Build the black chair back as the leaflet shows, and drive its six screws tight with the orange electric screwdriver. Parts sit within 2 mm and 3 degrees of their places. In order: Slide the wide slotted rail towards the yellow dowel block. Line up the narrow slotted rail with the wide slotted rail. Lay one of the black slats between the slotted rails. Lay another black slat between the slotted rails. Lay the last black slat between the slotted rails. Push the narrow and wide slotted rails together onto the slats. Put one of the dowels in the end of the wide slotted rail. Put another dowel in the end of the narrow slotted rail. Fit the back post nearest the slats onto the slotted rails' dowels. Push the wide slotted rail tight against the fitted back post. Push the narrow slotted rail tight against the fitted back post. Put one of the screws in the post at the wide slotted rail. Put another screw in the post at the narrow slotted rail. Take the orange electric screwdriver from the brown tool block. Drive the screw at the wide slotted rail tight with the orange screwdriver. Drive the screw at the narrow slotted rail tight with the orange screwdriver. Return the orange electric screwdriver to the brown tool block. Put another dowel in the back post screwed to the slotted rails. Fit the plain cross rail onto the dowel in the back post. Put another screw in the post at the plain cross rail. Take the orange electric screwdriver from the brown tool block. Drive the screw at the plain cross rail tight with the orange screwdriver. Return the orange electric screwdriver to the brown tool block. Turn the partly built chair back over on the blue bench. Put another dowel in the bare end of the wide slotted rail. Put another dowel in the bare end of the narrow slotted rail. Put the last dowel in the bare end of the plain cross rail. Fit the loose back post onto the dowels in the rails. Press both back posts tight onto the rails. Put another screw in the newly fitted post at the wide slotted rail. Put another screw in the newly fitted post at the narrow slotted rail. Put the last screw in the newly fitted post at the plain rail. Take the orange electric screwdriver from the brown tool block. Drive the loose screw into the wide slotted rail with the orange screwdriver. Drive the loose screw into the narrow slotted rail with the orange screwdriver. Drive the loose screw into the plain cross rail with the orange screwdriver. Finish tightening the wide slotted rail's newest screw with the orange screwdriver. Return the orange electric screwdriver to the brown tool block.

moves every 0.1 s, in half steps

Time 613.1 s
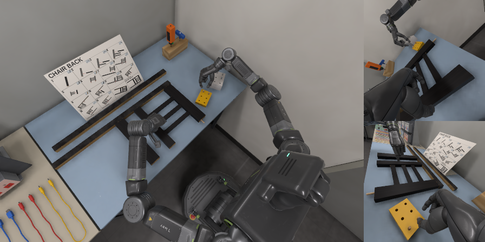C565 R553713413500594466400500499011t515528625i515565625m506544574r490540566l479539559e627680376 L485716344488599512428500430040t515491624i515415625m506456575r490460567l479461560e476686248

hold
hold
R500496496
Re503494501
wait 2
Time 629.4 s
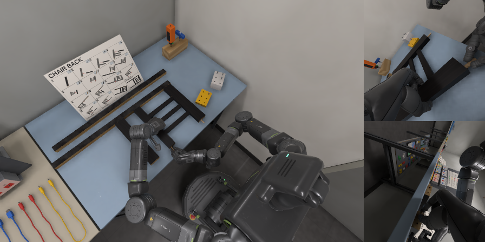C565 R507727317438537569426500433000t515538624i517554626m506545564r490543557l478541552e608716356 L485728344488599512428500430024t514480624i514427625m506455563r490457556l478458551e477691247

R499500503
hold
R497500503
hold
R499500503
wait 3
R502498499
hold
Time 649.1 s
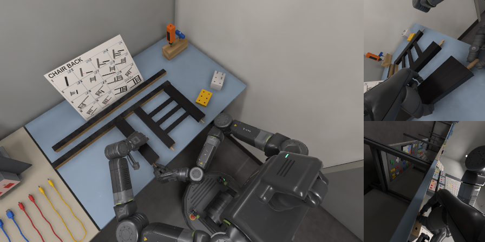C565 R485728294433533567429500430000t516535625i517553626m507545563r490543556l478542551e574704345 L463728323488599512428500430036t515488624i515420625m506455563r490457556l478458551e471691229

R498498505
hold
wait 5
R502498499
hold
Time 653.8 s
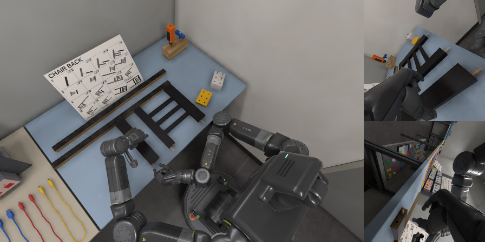C565 R489714290434533567429500430010t515529625i515565626m506543574r490540566l479539560e571698345 L463716323488599512428500430059t515503625i517402626m505456589r490461574l479463563e470686231

Lt500510498i504492498m499445535r496445550l493455546
Lm500451516r498436527l491433527
Lm500473502r501461505l494450505
Lt500501500i501496499m500488500r501481498l500477495
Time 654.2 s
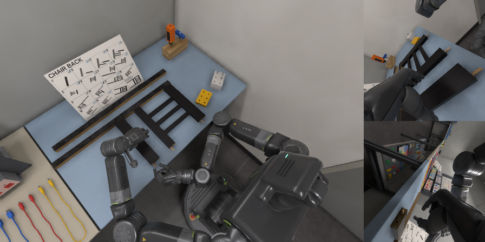C565 R489714290434533567429500430010t515529625i515565626m506543574r490540566l479539560e571698345 L463716323488599512428500430096t515512623i520398625m504398625r487399623l472405607e470686231

Ll501493497
Lr500497499l501495498
Rt500498500i499503500m500500502 Ll500496498
Rt500488502i500515502m499502516r500498507l500500502
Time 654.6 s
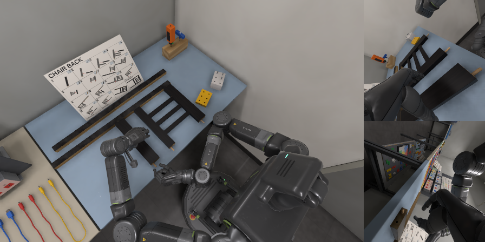C565 R489714290434533567429500430011t515528625i515565626m506543575r490540566l479539560e571698345 L463716323488599513428500430096t515513623i521395624m504394625r487393622l473398603e470686231

Rt500473501i501527501m498520539r499505532l501498517
Rt500465499i505534499m498543547r496536553l498515542
Rt500470496i504526496m499553533r497562546l494549545
Ri504515497m500543514r498557523l492563526
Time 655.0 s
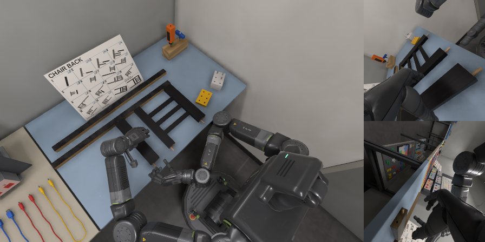C565 R489714290434533567429500430080t515495625i519600626m504581624r487569619l477552602e571698345 L463716323488599512428500430096t515512623i521395624m504394625r487393621l472396602e470686231

Rm500525501r501532504l493548503
Rr501515498l499521494
Ri501500500m500505499l500509495
hold
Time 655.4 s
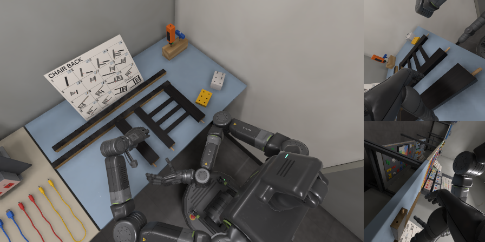C565 R489714290434533567429500430096t515488623i521606624m504605625r488605622l472601604e571698345 L463716323488599512428500430096t515512623i521395624m504394625r487393621l472396602e470686231

hold
hold
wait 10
R502476499t500511502i500496501m500495500r500495500l500495503 L507486484501490502500
R502454499t500517502i500490501m500490500r500489500l500490504 L513474467501482504500
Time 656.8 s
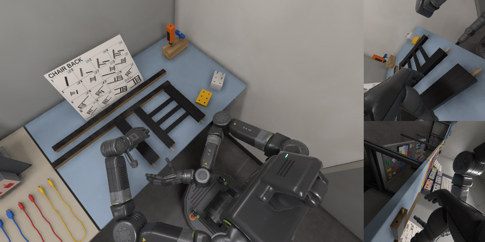C565 R489712290434533567429500430096t515489623i521603625m504605625r488605621l472600604e570698345 L463715322488598512430500428096t515512623i521395624m504394625r487393621l472396602e470686229

R504432499t500517501i500490500m500488500r500488500l500489505 L516464448501474504500
R504426499t500513500i500493499m500488500r500488500 L518460441501468504500
R504436500t500512500i500493499m500488500r500488500l500491501e484462502 L519456439503466503500
R503456501t500513500i500489500m500488500r500488500l500488500 L519456439503466503500
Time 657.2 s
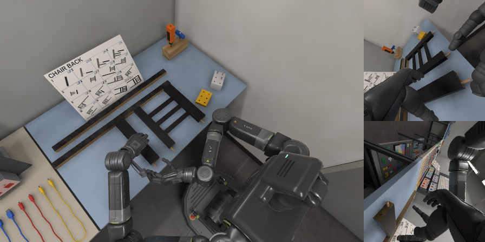C565 R489699289433533567429500430067t515509624i521591625m504590625r488590621l473588609e567691346 L466708310482598511447500415096t515512623i521395624m504394625r487393621l472396602e468684213

R503476501t500508500i500489500m500488500r500488500l500489500 L517456439501466504500
Ri500489500m500488500r500489500l500496500 L517456439501466504500
Rt500502500i500495500m500495500r500495500l500498500 L517456439501468504500e506468435
Rt500502500i500495500m500496500r500496500 L518458441501468504500
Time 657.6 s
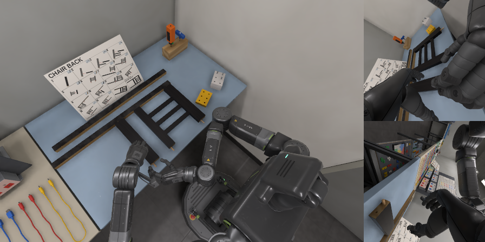C565 R489696289434533567429500430045t515517624i521578626m504576625r488576621l472578609e566689346 L468699297477597507470500405096t515512623i521395624m504394625r487393621l472396602e469679199

Rt500501500i500499500m500499500 L515468455501474502500
Rt501505499i500496499m500497499 L510478470501484502500
Rt501500500i500499500m500499500 L506488487500492500500
Rt500504500i500496500m500499500
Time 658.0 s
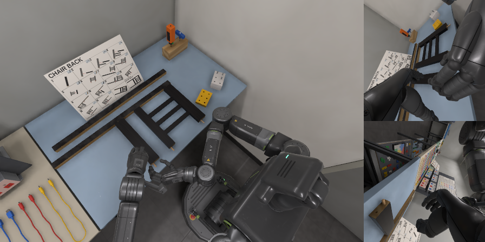C565 R489696289434533567429500430039t515520624i521575625m504574625r488575621l472577609e566689346 L470694290474597505483501402096t515512623i521395624m504394625r487393621l472396602e470675192

Rt500499500i500500501
Rt500499500
Ri500501500 B501500500
B507502500
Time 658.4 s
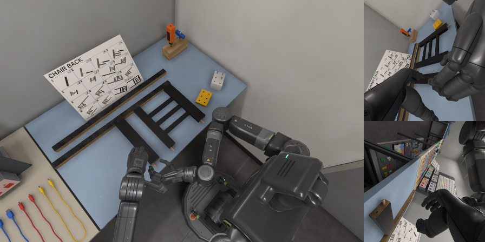C565 R489696290434533567429500430040t515520624i521574626m504574625r488575621l472577609e566689346 L470694290475597505483501401096t515512623i521395624m504394625r487393621l472396602e470675193

B518504500
B531507501
B543509501
B552511501
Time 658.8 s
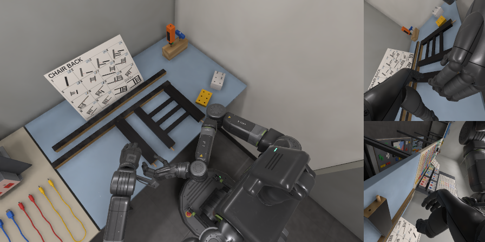C565 R480696295433533567429500429040t515519624i521574626m504574625r488575621l472577609e556689352 L460694295474597505484501401096t515512623i521395624m504394625r487393621l472396602e460675199

B556512501
B557513501
B554512501
B548510501
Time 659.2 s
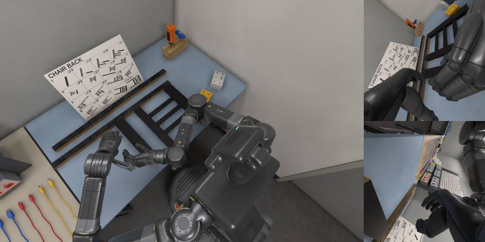C565 R460696307433533567429500429040t515519624i521574626m504574625r488575621l472577609e535689365 L441694307475597505484501401096t515512623i521395624m504394625r487393621l472396602e439675211

L507494497 B539508501
B527506500
B514503500
hold
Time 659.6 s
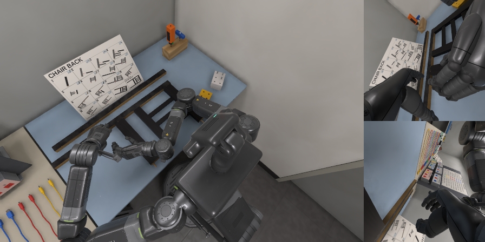C565 R447696316433533567429500429040t515519624i521574626m504574625r488575621l472577609e524689372 L428694316475597505484500401096t515512623i521395624m504394625r487393621l472396602e428675218

R506496498
hold
hold
hold
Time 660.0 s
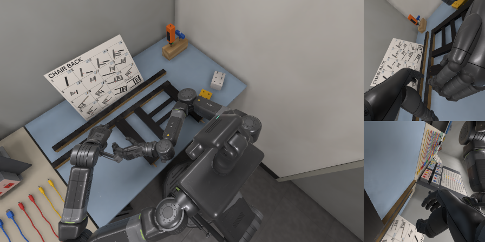C565 R448696315433533567429500429040t515519624i521574626m504574625r488575621l472577609e524689372 L428694315475597505484501401096t515512623i521395624m504394625r487393621l472396602e429675218

hold
hold
hold
hold
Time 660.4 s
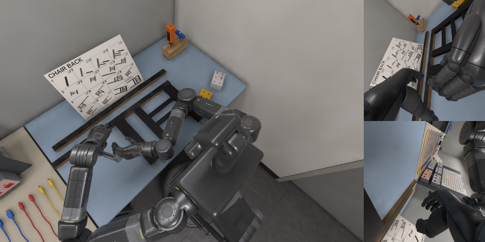C565 R447696315433533567429500429040t515519624i521574626m504574625r488575621l472577609e524689372 L428694315475597505484501401096t515512623i521395624m504394625r487393621l472396602e428675218

hold
R503500518491502499500
R505500539480506499500
R508502557470508501500
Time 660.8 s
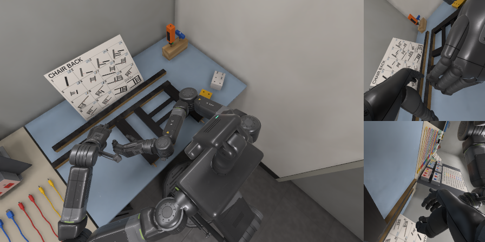C565 R448696319435538566428495431040t515519624i521574626m504574625r488575621l472577609e527691375 L428694315475597505484501401096t515512623i521395624m504394625r487393621l472396602e428675218

R507502566464508501500
R504504569463512500500
R501502566465514499500
R495504564465518499500
